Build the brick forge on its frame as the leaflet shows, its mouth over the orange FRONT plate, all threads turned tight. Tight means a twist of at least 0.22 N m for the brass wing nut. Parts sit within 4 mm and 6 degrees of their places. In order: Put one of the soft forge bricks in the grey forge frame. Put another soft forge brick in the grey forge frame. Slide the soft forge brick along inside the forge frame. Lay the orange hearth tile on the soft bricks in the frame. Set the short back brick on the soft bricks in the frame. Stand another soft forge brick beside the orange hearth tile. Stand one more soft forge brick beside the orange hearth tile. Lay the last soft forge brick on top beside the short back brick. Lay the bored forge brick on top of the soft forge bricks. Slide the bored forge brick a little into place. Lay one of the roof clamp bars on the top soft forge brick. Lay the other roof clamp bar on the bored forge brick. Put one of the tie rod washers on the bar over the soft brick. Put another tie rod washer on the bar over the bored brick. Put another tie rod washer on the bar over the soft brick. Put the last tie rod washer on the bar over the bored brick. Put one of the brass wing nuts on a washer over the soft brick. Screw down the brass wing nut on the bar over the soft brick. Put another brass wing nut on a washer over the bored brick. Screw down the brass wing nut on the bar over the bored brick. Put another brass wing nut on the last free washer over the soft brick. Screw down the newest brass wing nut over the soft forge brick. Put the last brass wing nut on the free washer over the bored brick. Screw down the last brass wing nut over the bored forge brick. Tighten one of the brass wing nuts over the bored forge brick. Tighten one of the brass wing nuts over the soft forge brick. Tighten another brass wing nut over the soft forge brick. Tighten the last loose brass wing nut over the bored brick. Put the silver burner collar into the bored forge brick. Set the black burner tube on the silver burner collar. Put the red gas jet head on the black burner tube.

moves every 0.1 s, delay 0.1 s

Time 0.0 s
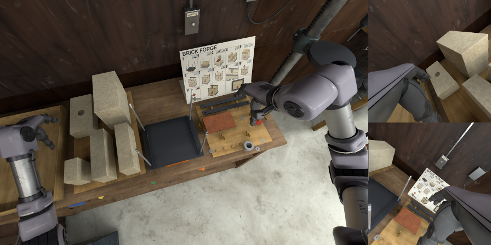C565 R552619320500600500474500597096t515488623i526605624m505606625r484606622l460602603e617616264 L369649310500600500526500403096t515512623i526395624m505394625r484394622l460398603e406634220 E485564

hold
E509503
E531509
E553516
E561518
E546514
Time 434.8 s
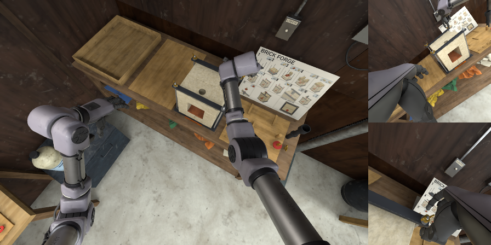C568 R572657373502600503564497576026t515518624i523575626m505543574r489540566l473538559e549616271 L434639307500600500450500414096t515525617i527382616m505381617r483381614l458387595e417641224 E500568

R493497497498500501500
R491496494497500502500
R498497493
R507499493
R509500491
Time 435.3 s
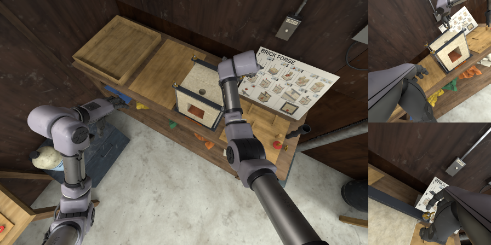C568 R570656370500600500564500576026t515518624i523575625m505543574r489540566l473537559e548617271 L434639307500600500450500414096t515525617i527382616m505381617r483381614l458387595e417641224 E500568

R507500489
R503500487
R500501486i500498500
R496501487i499496500
R493501489i499494500
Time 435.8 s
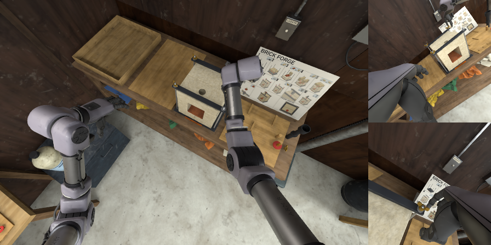C568 R572655364500600501564499577028t515518624i523579626m505543574r489540566l473537559e548623266 L434639307500600500450500414096t515525617i527382616m505381617r483381614l458387595e417641224 E500568

R490502492i499493499
R488501496i499492499
R487500501i499493499
R488500505i499494499
R490500509
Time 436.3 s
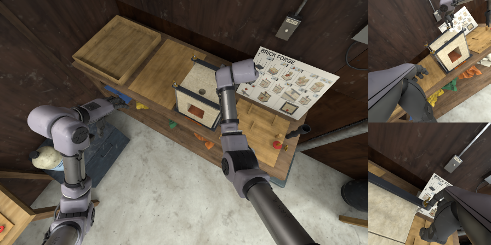C568 R567656362500600500565500576025t515518624i523573625m505543574r489540566l473537559e545624263 L434639307500600500450500414096t515525617i527382616m505381617r483381614l458387595e417641224 E500568

R492500512i500499500
R496500514i500502501
R501500514i500504501
R505500512i500506501
R508500510i500507501
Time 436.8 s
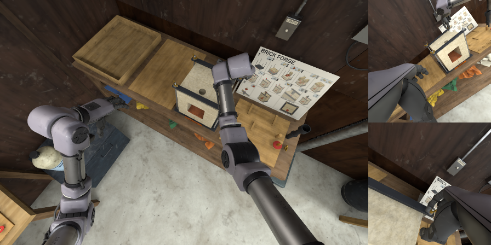C568 R565656368500600500565500576023t515518624i522568625m505543574r489540566l473537559e544619268 L434639307500600500450500414096t515525617i527382616m505381617r483381614l458387595e417641224 E500568

R511500507i501508501
R512500504i501508501
R512501499i500507501
R511500495i500506500
R510500491
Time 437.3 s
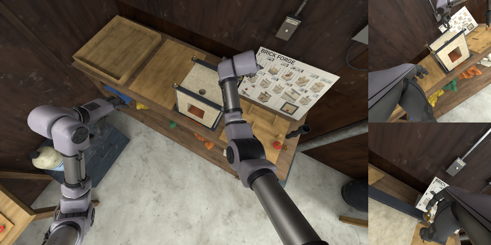C568 R569656371500600500564500577026t515518624i523574626m505543574r489540566l473537559e548617271 L434639307500600500450500414096t515525617i527382616m505381617r483381614l458387595e417641224 E500568

R508501488500501500500
R504501486i500501500
R500501486i500498500
R496501487i499496500
R493501489i499494500
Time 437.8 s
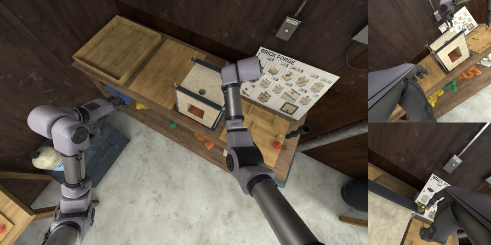C568 R572656364500600501565499576030t515518624i524582626m505543574r489540566l473537559e548623266 L434639307500600500450500414096t515525617i527382616m505381617r483381614l458387595e417641224 E500568

R490501492i499492500
R488500496i499491499
R487500501i499490499
R488500505i499492499
R490500509
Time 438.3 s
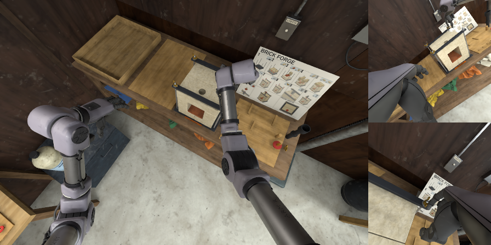C568 R567656362500600500565500576026t515518624i523574625m505543574r489540566l473537559e545624263 L434639307500600500450500414096t515525617i527382616m505381617r483381614l458387595e417641224 E500568

R492500512
R496500514
R500500514i500503500
R504500512i500505501
R507500510i500506501
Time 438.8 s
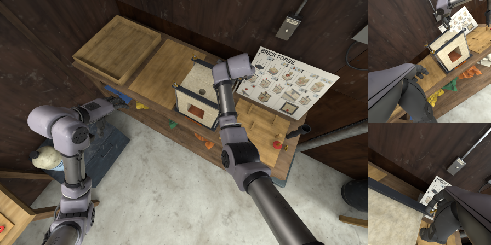C568 R565656368500600500565500576023t515518624i522568624m505543574r489540566l473537559e544619268 L434639307500600500450500414096t515525617i527382616m505381617r483381614l458387595e417641224 E500568

R510500507i500507501
R512500504i501508501
R512500499i501508501
R512500495i500507501
R510501491i500505500
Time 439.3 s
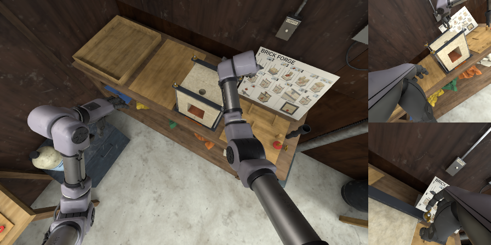C568 R570656370500600500565500576026t515518624i523574626m505543574r489540566l473537559e547617271 L434639307500600500450500414096t515525617i527382616m505381617r483381614l458387595e417641224 E500568

R508501488i500504500
R504501486
R501501486i500499500
R496501487i499496500
R493501489i499494500
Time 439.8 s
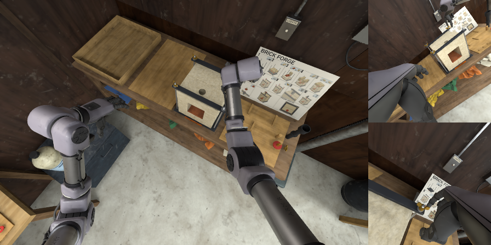C568 R572656364500600501565499576030t515518624i524582626m505543574r489540566l473537559e549623266 L434639307500600500450500414096t515525617i527382616m505381617r483381614l458387595e417641224 E500568

R490501492i499492500
R488500496i499490500
R487500501i499490499
R487501505i499491499
R490500509
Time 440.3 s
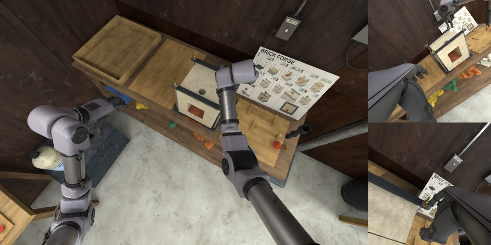C568 R567656362500600500565500576026t515518624i523574626m505543574r489540566l473537559e545625263 L434639307500600500450500414096t515525617i527382616m505381617r483381614l458387595e417641224 E500568

R492500512
R496500514i500501500
R500500514i500503500
R504500513i500505500
R507500511i500507501
